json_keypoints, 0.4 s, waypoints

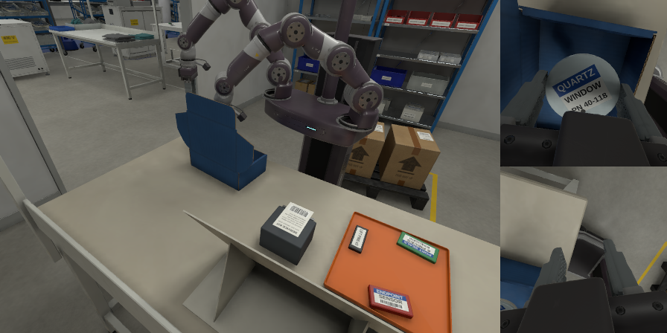R 316 -494 201, 0 0 -100, -77 -64 0, 48. L 396 -188 122, 2 -15 -99, -99 -13 0, 86. Base. Camera 935 525 592, -59 -58 -56, -72 69 4
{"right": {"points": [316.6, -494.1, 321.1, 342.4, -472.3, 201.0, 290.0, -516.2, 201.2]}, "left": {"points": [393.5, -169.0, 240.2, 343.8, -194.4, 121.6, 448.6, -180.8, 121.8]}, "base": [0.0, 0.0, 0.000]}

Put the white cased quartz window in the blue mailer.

{"right": {"points": [316.6, -494.5, 320.9, 342.5, -472.6, 200.8, 290.0, -516.5, 200.9]}, "left": {"points": [391.6, -170.8, 195.0, 345.7, -196.8, 76.2, 444.7, -183.1, 77.0]}, "base": [0.0, 0.3, 0.000]}
